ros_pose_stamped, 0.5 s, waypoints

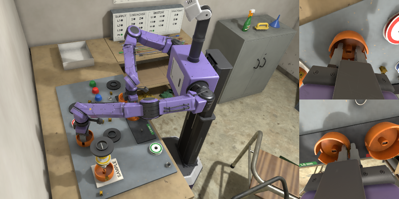R 397 15 58, 0 0 -100, 20 -98 0, 11. L 677 193 37, 0 0 -100, -30 -96 0, 34. Base. Camera 594 1008 1078, -22 -70 -68, -97 22 9
right_pose: {position: {x: 0.3970, y: 0.0148, z: 0.0583}, orientation: {x: -0.995, y: -0.101, z: 0.001, w: 0.000}}
right_gripper: {position: 0.0108}
left_pose: {position: {x: 0.6771, y: 0.1935, z: 0.0366}, orientation: {x: -0.989, y: 0.149, z: -0.001, w: 0.000}}
left_gripper: {position: 0.0338}
base: {forward: 0.0000, left: 0.0000, turn_left: 0.000}

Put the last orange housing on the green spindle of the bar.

right_pose: {position: {x: 0.3967, y: 0.0148, z: 0.0561}, orientation: {x: -0.995, y: -0.101, z: 0.000, w: 0.000}}
right_gripper: {position: 0.0000}
left_pose: {position: {x: 0.6764, y: 0.1940, z: 0.0366}, orientation: {x: -0.989, y: 0.150, z: -0.001, w: 0.001}}
left_gripper: {position: 0.0000}
base: {forward: 0.0002, left: 0.0000, turn_left: 0.000}
